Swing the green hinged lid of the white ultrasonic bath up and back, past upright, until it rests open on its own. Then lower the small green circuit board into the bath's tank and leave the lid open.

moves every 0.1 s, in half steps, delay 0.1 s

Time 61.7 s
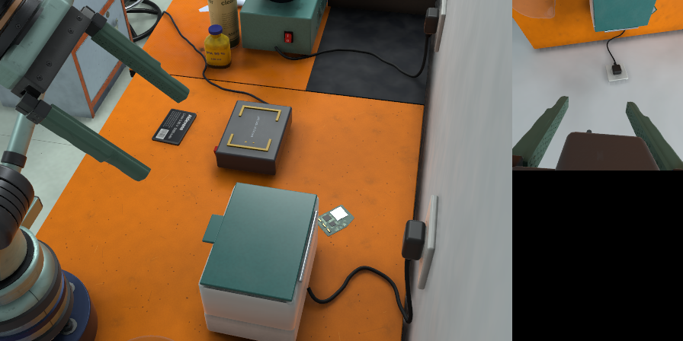C546 R472595348570571490534479592080

hold
R500508503508506501500
R500520510521518504500
R498534517535528508500
R498546523544538510497
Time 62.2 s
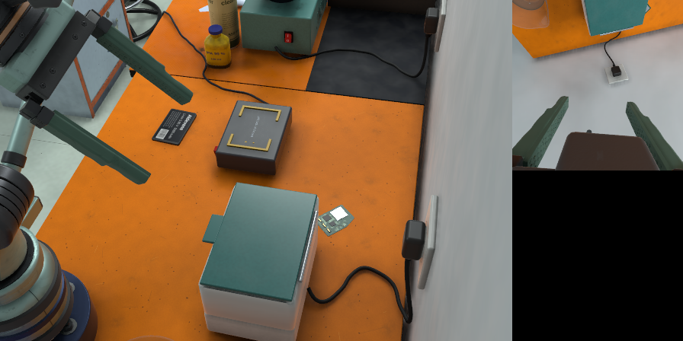C546 R472599350567574493545468583080

R499550527549544509500
R499552527549548512500
R499552527547548513500
R499552527545550514497
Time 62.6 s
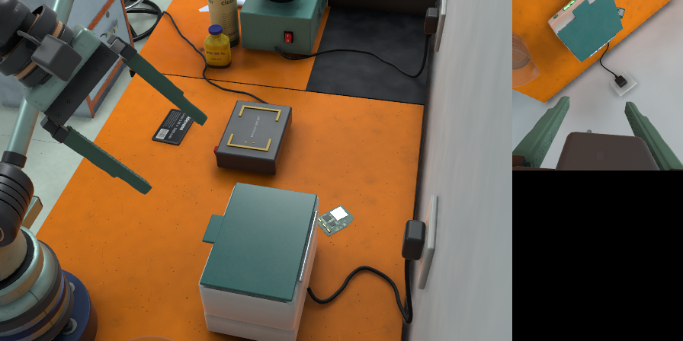C546 R472609355560580498569450553077

R499552527544552516500
R497552528542554517500
R497552528540554517500
R499552527538554518497
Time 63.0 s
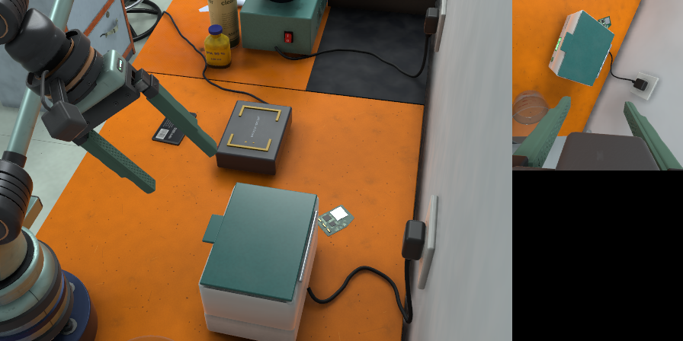C546 R472620360551586503586449505074

R499552527535556518500
R497552528534558519500
R498552530532560520500
R500554528528560521500
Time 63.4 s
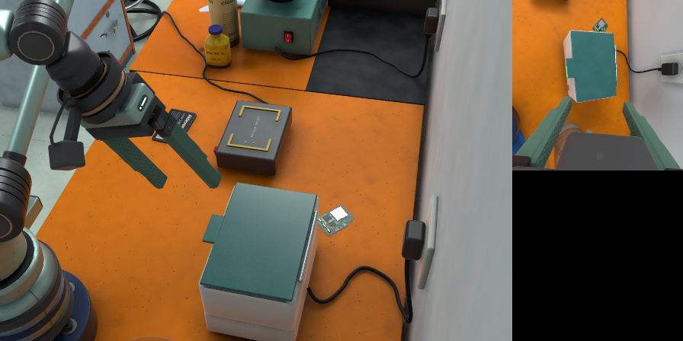C546 R471632366541591506584466457071

R499554527525560521500
R499552527524562519496
R499552527521564519500
R499554527518564519495
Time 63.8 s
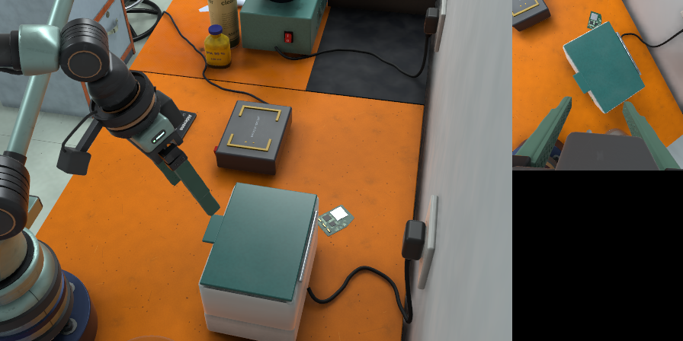C546 R471643371529595506558488420071

R499554527515564519500
R499552527514566520500
R499550524511564517500
R499548521510562515500
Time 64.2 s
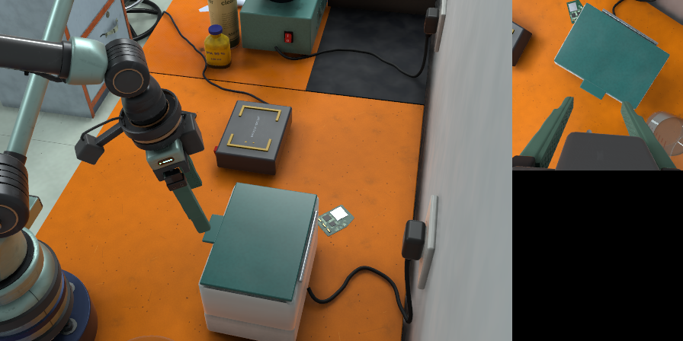C546 R471655377518598505514503401066

R500542518506552513500
R500532513503540510497
R501518507502524506497
R500508503501510502497
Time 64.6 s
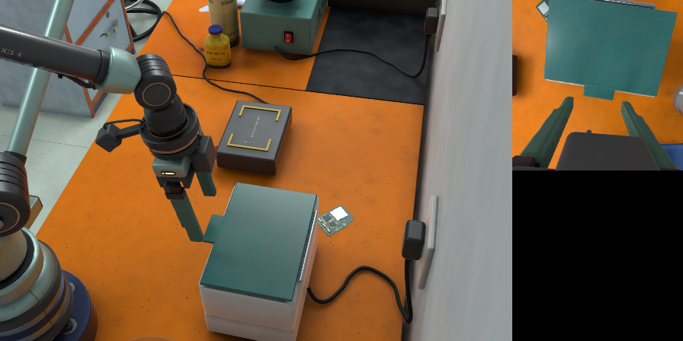C546 R471663379511599504479506402066

hold
R500500500
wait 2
R500502500
R503518497
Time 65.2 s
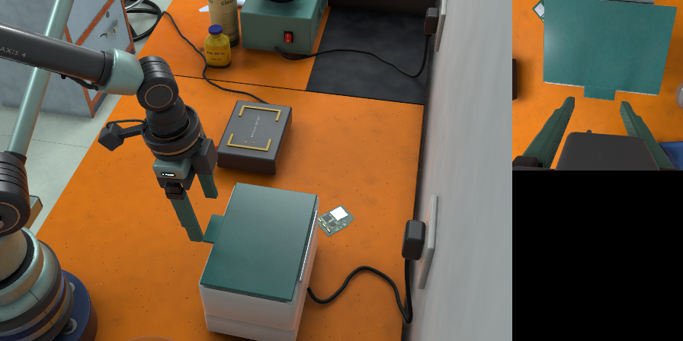C546 R471664380511599504477506403063

R506536498
R506538498
R503530500
R500516500
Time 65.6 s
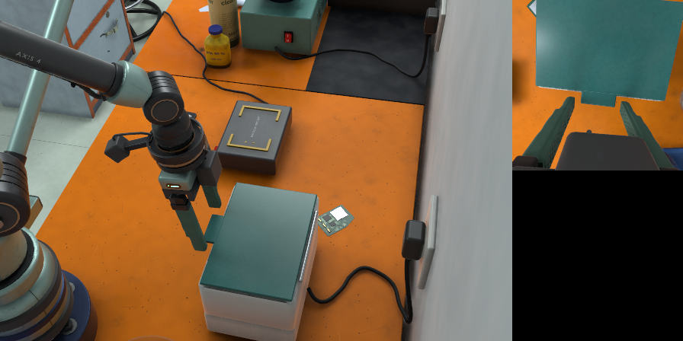C546 R472670379511599504477506403063

hold
R502500499
R500500500500500500484
R500500500
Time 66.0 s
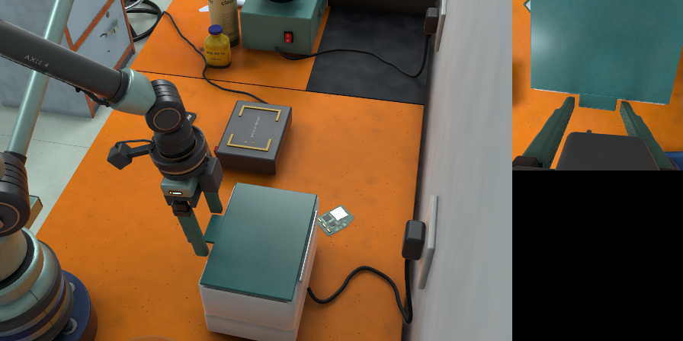C546 R472672379511599504477506403063

hold
hold
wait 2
R503482500
R504462499
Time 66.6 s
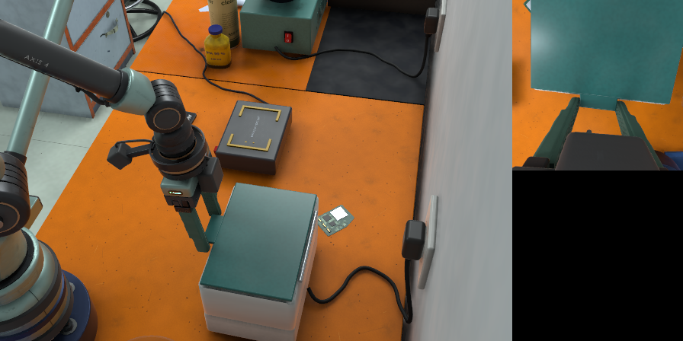C546 R472671379511599504477506403050

R510442497500500497500
R517428496
R531420493
R541418490500498497500
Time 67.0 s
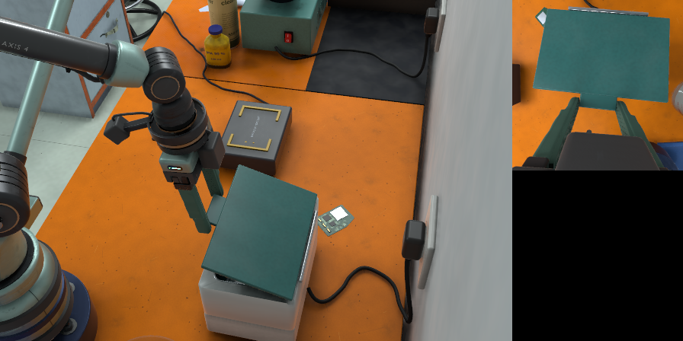C546 R475658379511599504476506403051

R554422487501498494500
R563430485499498496500
R573440482499498496500
R580452481
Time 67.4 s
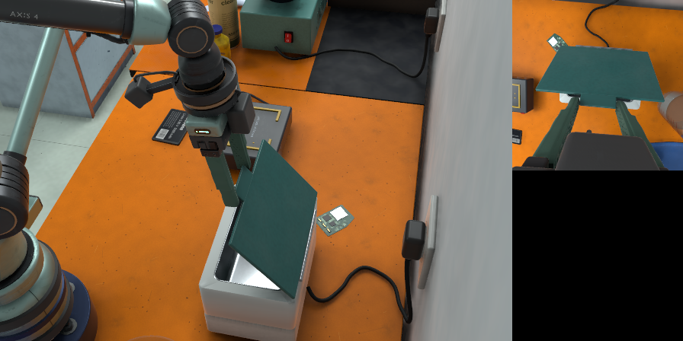C546 R486643376513599503476506403051

R586464479499500496500
R589474476
R585486477499498496500
R577496481
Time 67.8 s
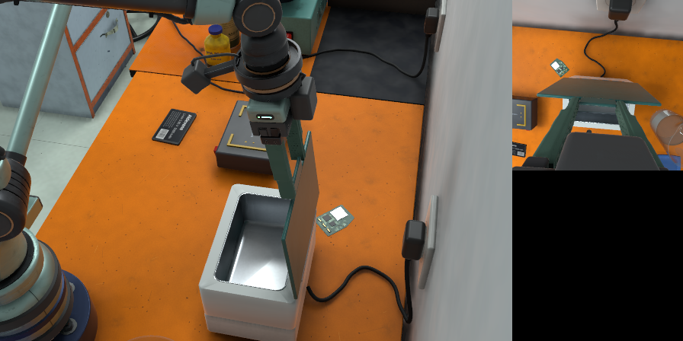C546 R504636372514599502476505403051

R560500485501500494500
R542504489501500494516
R523504494
R509500498
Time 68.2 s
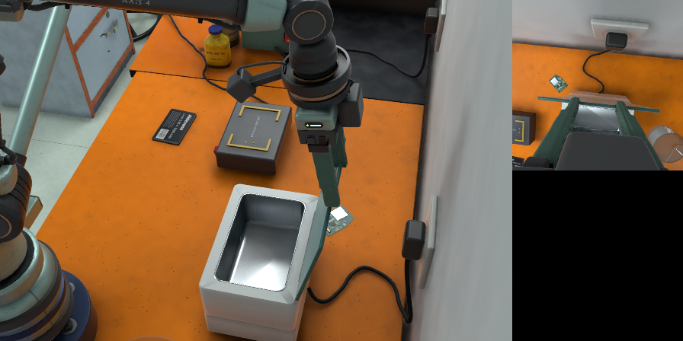C546 R515637369516599502477505403050

hold
R500500500500500500500
hold
hold
R476496509500496500500
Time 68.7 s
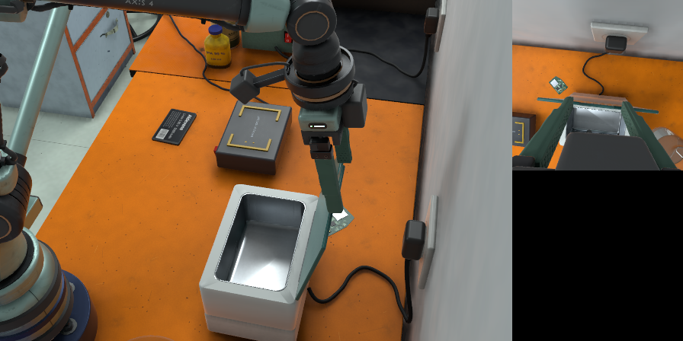C546 R516637369516599502477505403066

R452492521498490501500
R452506542498480504500
R464526560497470505494
R475538570497466505500
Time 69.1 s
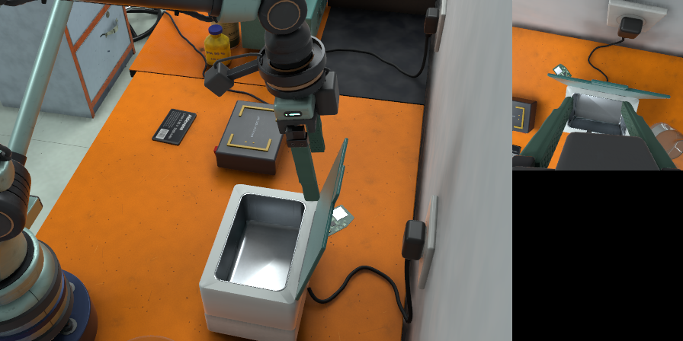C546 R508638375514599503488504401066

R480542571497466505485
R484546572497466505500
R488548574497466505488
R492552576497466505500
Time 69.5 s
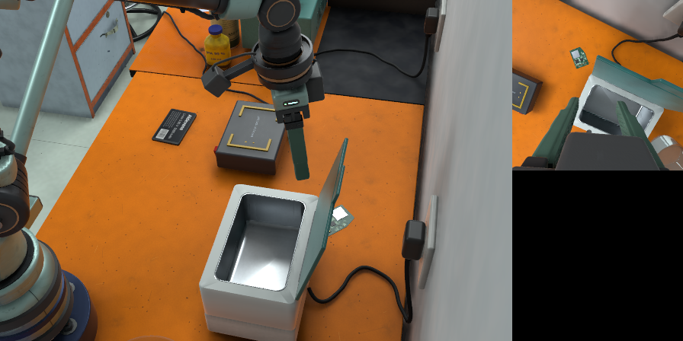C546 R504647390510599503513502401040

R497556575497466505490
R507562572497468505500
R518568566497472505500
R532574551497476505500
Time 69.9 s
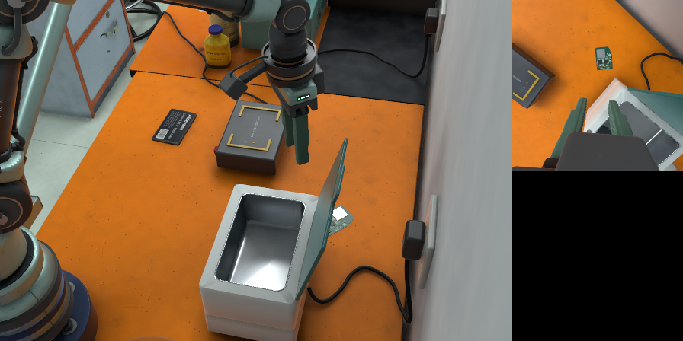C546 R505660406504600502537500407030

R542578535497480505500
R552580517498486504500
R557580500498490504500
R554580490498492504500
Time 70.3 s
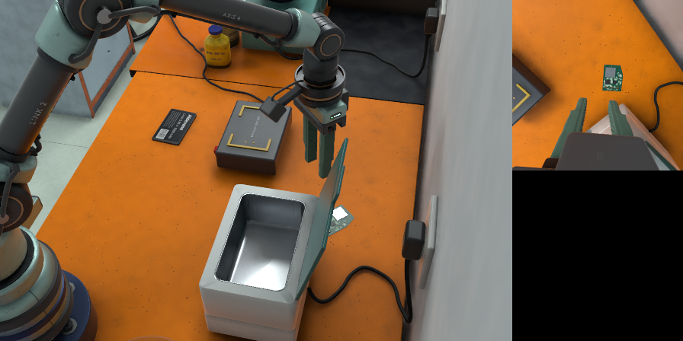C546 R516679412499600499550500413030

R545578486498494504500
R530568489
R515552493
R507528496
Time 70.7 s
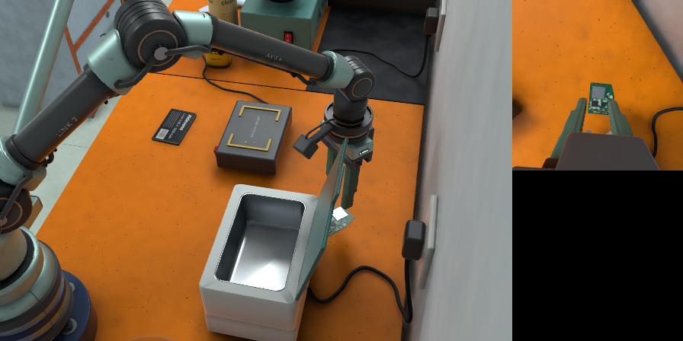C546 R522693410496600498552500415030

hold
R500500500
R500500500500502500500
hold
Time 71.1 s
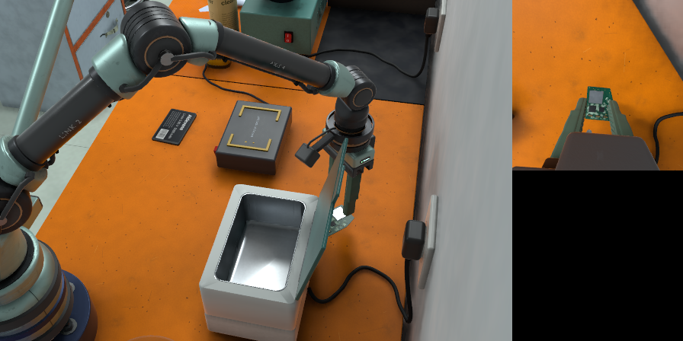C546 R522695409497600499552500415030

hold
R498512501
R498524501
R498528501
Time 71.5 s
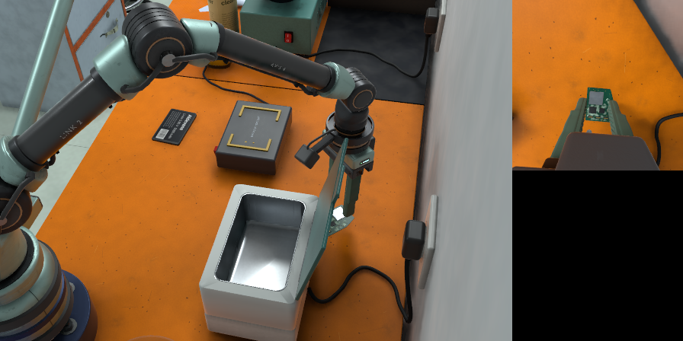C546 R522697409497600499551500414030

R500522500
R500518500
R500514500
hold
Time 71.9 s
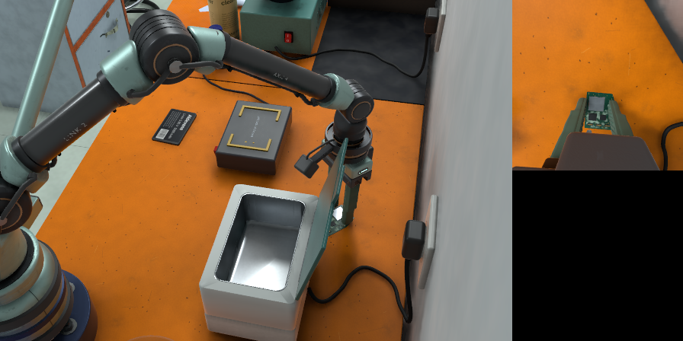C546 R522701409497600499551500414030

R500504500
R500504500500500500490
hold
hold
hold
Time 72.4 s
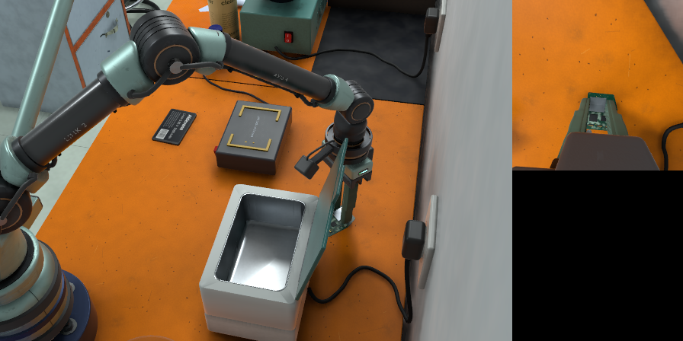C546 R522701410497600499551500414021

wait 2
R499494498500500500496
R497482500
R496464501500500500505
R493448504500502500500
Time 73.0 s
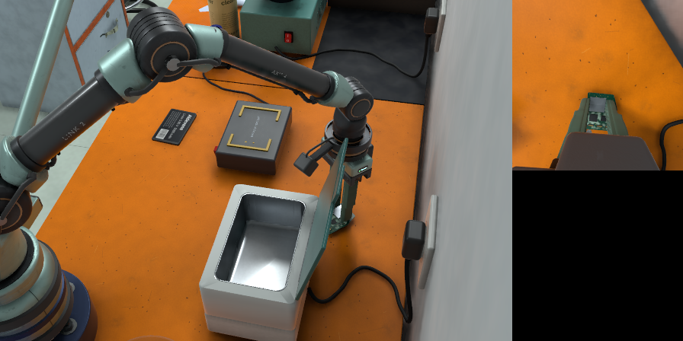C546 R522699410497600499551500414021

R486428509500508500500
R477416513500512500500
R470410511500514500500
R467412507500516500500
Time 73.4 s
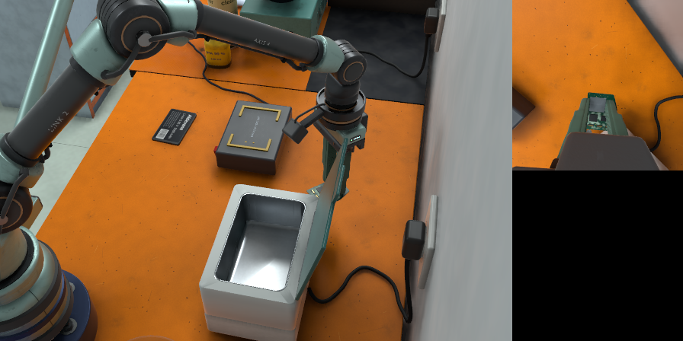C546 R518683412498600499546500411021

R462416492500518500500
R460422476500520500500
R456434456500524500500
R455450439500528500500
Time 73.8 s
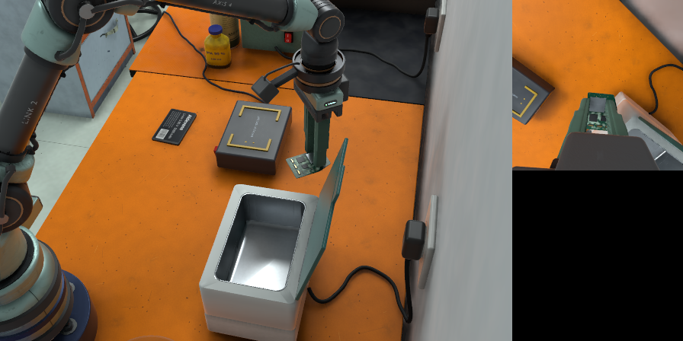C546 R510665409499600500533500406021

R457468429500530500500
R462484425500532500500
R466498424500534500500
R470508426500534500500
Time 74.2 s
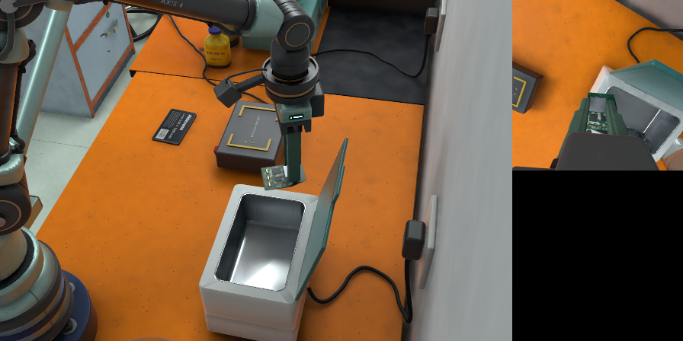C546 R501659394500600500510500401021

R473516429500532500500
R475522435500532500500
R481526448500526500500
R488526463500516500500
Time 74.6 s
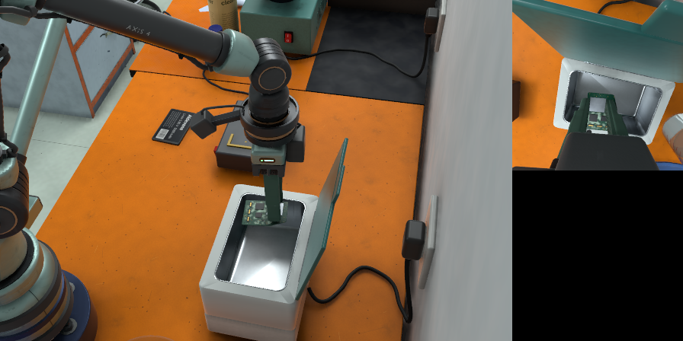C546 R495663379501600500486500401021

R494516479498508501500
hold
R500500500500500500500
hold
R500504500
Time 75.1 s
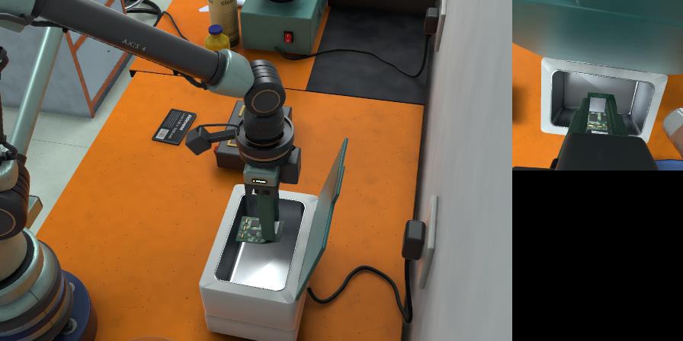C546 R494666376500600500481500402021

R502526499
R502550499
R500566500
R501572502
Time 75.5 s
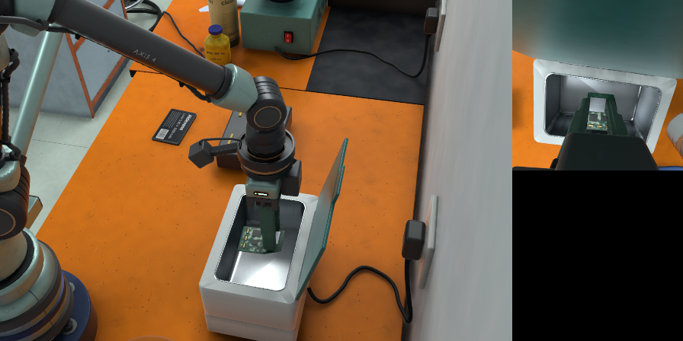C546 R494673375500600500481500402021

R503564500
R502550499
R500532500
R500518500500500500511
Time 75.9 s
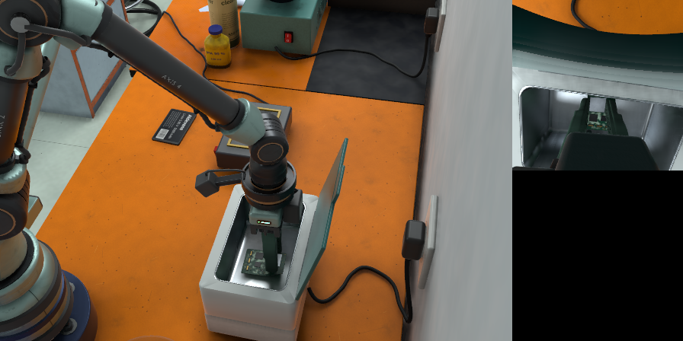C546 R494686375500600500481500402021

R500508500
hold
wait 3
R500484500
R499460498
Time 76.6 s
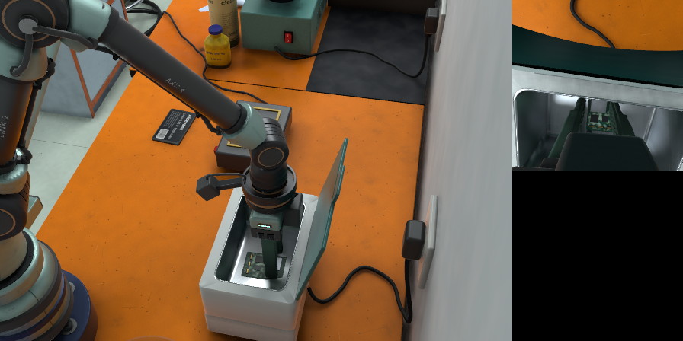C546 R494686376500600500481500402032

R500432500
R498414501500500500540
R494404502501500494540
R487406503503498487540
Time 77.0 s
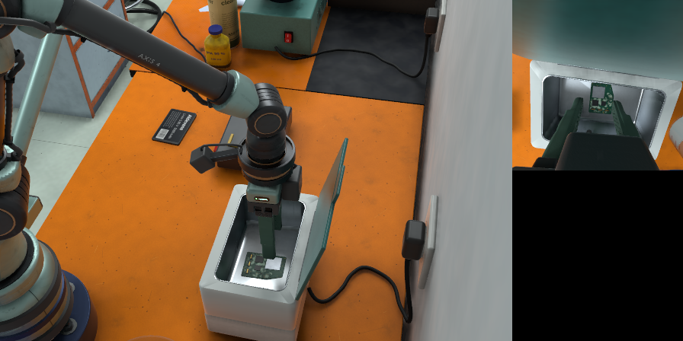C546 R494671376501600500481500402055

R478414505505496481500
R471426506505496475500
R471446506507496476500
R477464506505496481500
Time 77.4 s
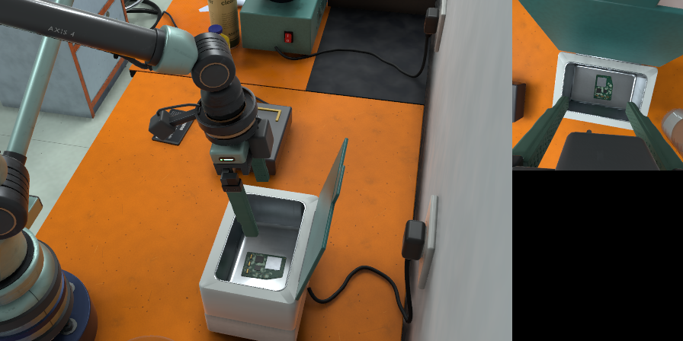C546 R489653377517598504484507402080

R488482505502498490500
hold
R498500501500500500500
hold
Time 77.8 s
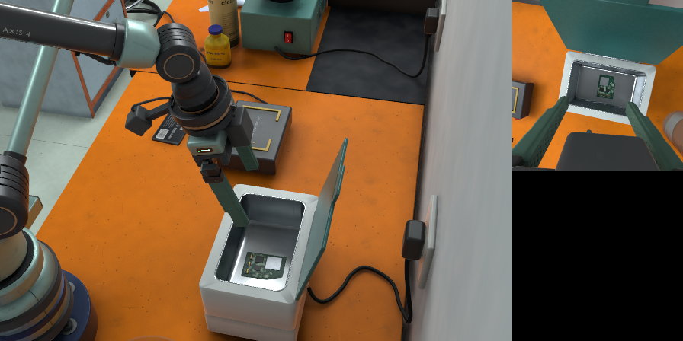C546 R487650377523597506486509401080

hold
hold
hold
hold
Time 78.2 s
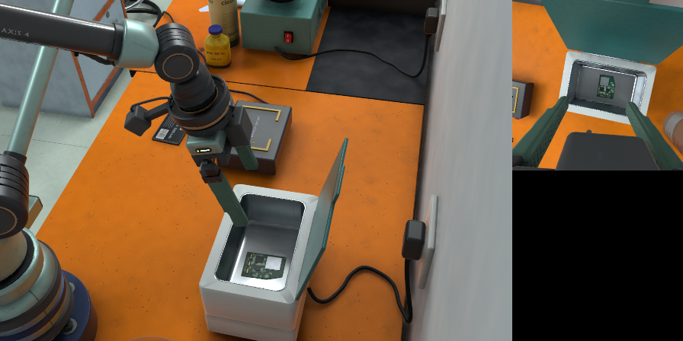C546 R487650377524597506486509401080

hold
hold
hold
hold
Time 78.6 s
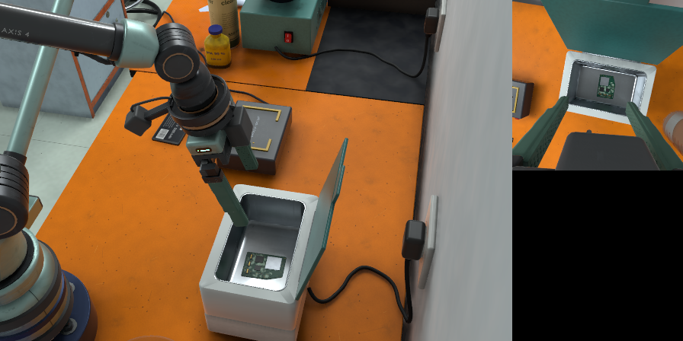C546 R487650377524597506486509401080

done
